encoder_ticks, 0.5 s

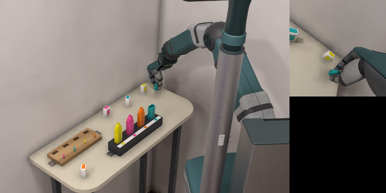R joints -18 49 80 18 -15, 703 212 44, 0 -16 -99, 87 49 -8, 1, tips 15 36 125, 16 60 126, 6 44 69. Torso joints 574. Base. Camera -905 455 1083, 82 -10 -56, -10 -99 3
1846,2602,2957,2256,1881,1,15,36,125,16,60,126,6,44,69,574,0,0,2048

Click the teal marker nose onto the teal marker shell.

1805,2458,3158,2185,1873,0,17,49,121,18,47,122,6,44,64,574,0,0,2048
